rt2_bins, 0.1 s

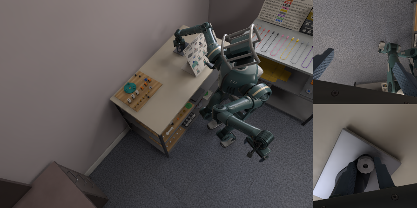R 64 -740 41, -1 2 -100, 92 -40 -2, 34. L 314 475 379, 0 0 -100, 0 -100 0, 110. Base. Camera 800 590 1548, -13 -51 -85, -87 47 -15

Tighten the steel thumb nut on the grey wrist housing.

0 128 128 128 128 128 129 177 128 128 128 128 128 128 0 128 128 128
